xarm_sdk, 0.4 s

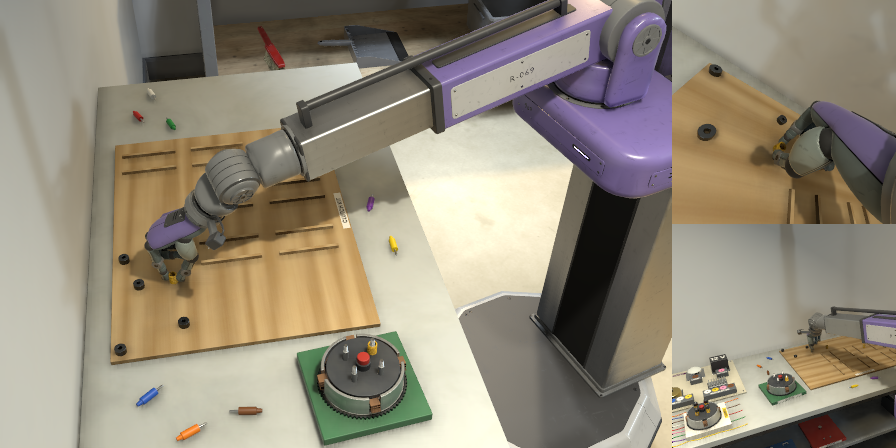R 824 -52 887, 0 0 -100, 87 -50 0, 0, tips 15 39 122, 16 63 122, 6 34 79, -8 29 69, -16 30 59. Base. Camera 997 916 1847, -32 -67 -67, -90 43 0
arm.set_servo_cartesian([823.9, -51.6, 886.9, -179.8, 0.1, 60.3])
arm.set_gripper_position(0)
arm.move_thumb(15.4, 39.2, 121.7)
arm.move_index(15.6, 63.2, 122.3)
arm.move_middle(6.4, 33.6, 78.7)
arm.move_ring(-8.1, 28.6, 69.3)
arm.move_little(-16.0, 30.3, 59.3)
base.move(0.0, 0.0, 0.0)

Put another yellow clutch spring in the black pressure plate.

arm.set_servo_cartesian([823.9, -51.2, 905.1, -179.9, 0.1, 60.3])
arm.set_gripper_position(2)
arm.move_thumb(16.1, 48.0, 118.0)
arm.move_index(16.8, 54.5, 120.4)
arm.move_middle(7.4, 32.1, 72.5)
arm.move_ring(-8.0, 28.2, 64.4)
arm.move_little(-15.7, 30.6, 57.7)
base.move(0.0, -0.1, 0.0)
